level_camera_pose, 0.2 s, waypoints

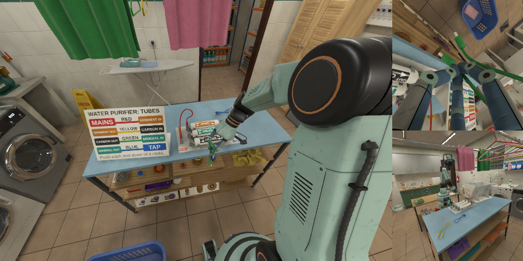R 79 507 372, -46 86 -23, -73 -51 -44, 0, tips 0 -3 147, 8 3 148, -7 4 148. Base. Head -12 46. Camera 686, 0 72 70, 100 0 0
R520627343454586477427449456000t500500500i500500500m500500500 B500500500 E500500

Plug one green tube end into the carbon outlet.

R513629353449583477427445460017t500517489i476488483m523487483 B501500500
